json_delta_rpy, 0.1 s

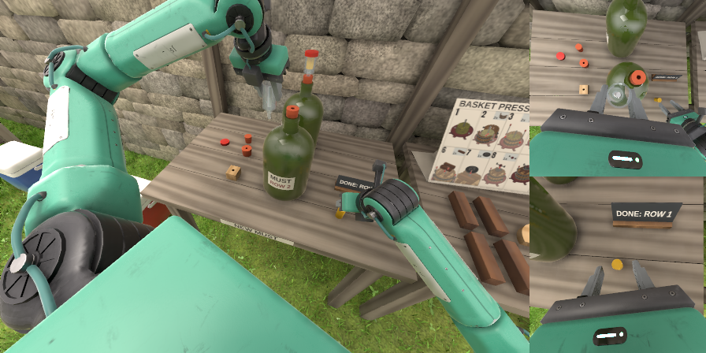R 550 38 93, 48 28 -83, 50 -86 0, 54. L 521 321 373, 51 7 -86, 14 -99 0, 36. Camera 120 49 579, 56 40 -72, 58 -81 0

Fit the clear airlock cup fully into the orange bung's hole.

{"left": {"position": {"x": 12.2, "y": -11.1, "z": 10.5}, "rotation": {"roll": -0.2, "pitch": -0.1, "yaw": -1.3}, "grip": 0.24}}
